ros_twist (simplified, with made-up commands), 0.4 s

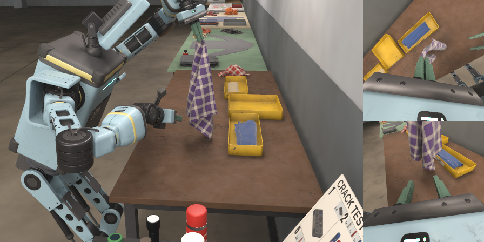R 425 -78 184, 33 85 -40, 94 -32 10, 50. L 512 133 452, 34 0 -94, -73 -63 -26, 2. Base. Camera 633 -1402 701, -12 92 -37, 99 12 -1

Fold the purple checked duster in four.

right_twist: {linear: {x: 0.001, y: 0.036, z: 0.010}, angular: {x: 0.22, y: 0.14, z: 0.17}}
right_gripper: {position: 0.050}
left_twist: {linear: {x: 0.010, y: 0.023, z: 0.012}, angular: {x: 0.21, y: 0.00, z: -0.57}}
left_gripper: {position: 0.000}
cmd_vel: {linear: {x: 0.000, y: 0.000}, angular: {z: 0.000}}
